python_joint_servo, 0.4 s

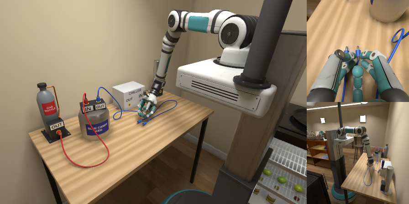R joints 16 79 84 52 54 -18, 518 40 43, -13 70 -71, 68 -45 -57, 23, tips 0 -20 146, 19 -7 146, 10 13 146, 13 -17 93, -15 -5 147. Torso joints 924. Base. Camera -162 668 606, 61 -65 -45, -71 -70 5
arm.servo_j([0.271, 1.385, 1.468, 0.911, 0.940, -0.313])
arm.gripper.move(0.023)
arm.move_thumb(0.000, -0.020, 0.146)
arm.move_index(0.019, -0.007, 0.146)
arm.move_middle(0.010, 0.013, 0.146)
arm.move_ring(0.013, -0.017, 0.093)
arm.move_little(-0.015, -0.005, 0.147)
torso.move(0.924)
base.move(0.000, 0.000, 0.000)

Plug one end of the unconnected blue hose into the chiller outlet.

arm.servo_j([0.239, 1.466, 1.378, 0.892, 0.949, -0.305])
arm.move_thumb(0.000, -0.020, 0.147)
arm.move_ring(0.012, -0.017, 0.094)
